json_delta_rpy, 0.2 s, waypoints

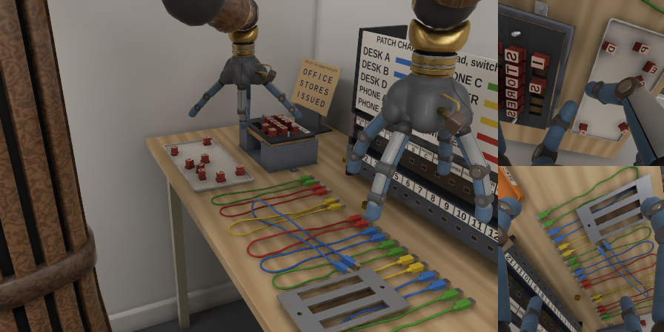R 358 -498 217, 0 0 -100, 0 100 0, 195, tips 0 -110 179, 109 0 179, 0 109 179, -109 0 179. L 545 95 135, 1 0 -100, -76 -66 -1, 22, tips 0 21 179, 146 0 158, 0 -20 179, -146 0 158. Camera -273 -792 550, 62 66 -42, 73 -69 0

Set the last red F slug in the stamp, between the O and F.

{"right": {"position": {"x": 0.4, "y": -0.3, "z": -0.2}, "rotation": {"roll": -0.1, "pitch": -0.1, "yaw": 0.0}, "thumb": {"thumb_x": 0.0, "thumb_y": 0.1, "thumb_z": 0.0}, "middle": {"middle_x": 0.0, "middle_y": -0.1, "middle_z": 0.0}}, "left": {"position": {"x": -57.1, "y": 35.1, "z": -16.0}, "rotation": {"roll": 0.1, "pitch": 0.9, "yaw": -14.5}, "thumb": {"thumb_x": 0.0, "thumb_y": -0.5, "thumb_z": 0.4}, "index": {"index_x": -0.5, "index_y": 0.0, "index_z": 0.8}, "middle": {"middle_x": 0.0, "middle_y": 0.1, "middle_z": 0.1}, "ring": {"ring_x": 0.4, "ring_y": 0.0, "ring_z": 0.3}}}
